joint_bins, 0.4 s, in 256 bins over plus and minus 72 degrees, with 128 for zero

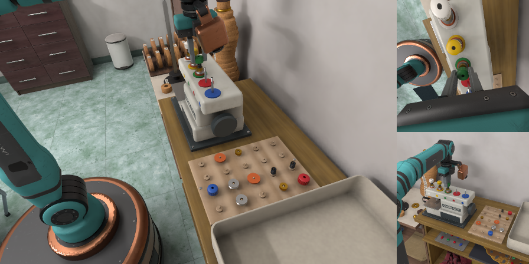R joints 5 -5 99 0 86 101, 606 -45 226, 0 0 -100, 96 -27 0, 25. Camera 300 -634 530, 32 67 -67, 87 -49 -8

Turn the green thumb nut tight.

128 128 128 128 128 144 45
